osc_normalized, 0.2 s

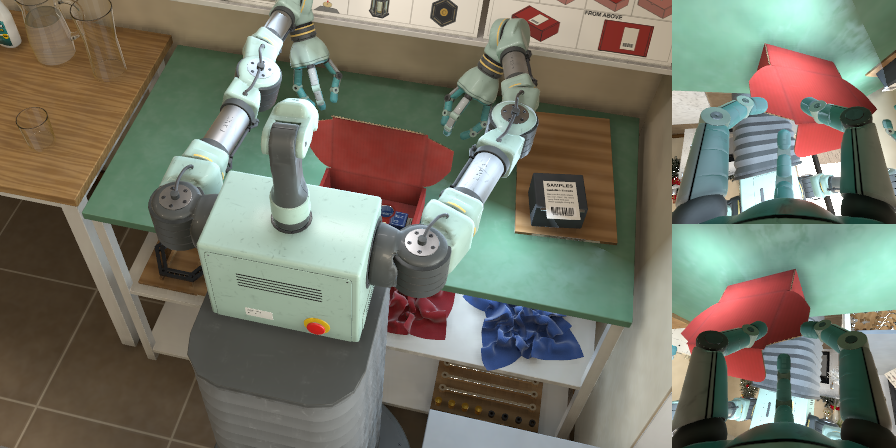R 572 -213 230, -43 37 -83, -76 -64 10, 44, tips 0 -30 147, 26 15 146, -26 15 146. L 587 101 233, -44 -36 -82, 72 -69 -9, 44, tips 0 30 147, 26 -15 146, -26 -15 147. Base. Camera -759 -287 1553, 60 16 -79, 24 -97 -1

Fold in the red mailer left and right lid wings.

[-0.020, 0.016, -0.027, 0.000, 0.000, 0.000, 0.37, 0.000, 0.000, 0.000, 0.000, 0.000, 0.000, 0.000, 0.000, 0.000, -0.021, 0.003, -0.042, 0.012, 0.000, -0.008, 0.37, 0.000, 0.000, 0.000, 0.000, 0.000, 0.000, 0.000, 0.000, 0.000, 0.000, 0.000, 0.000]
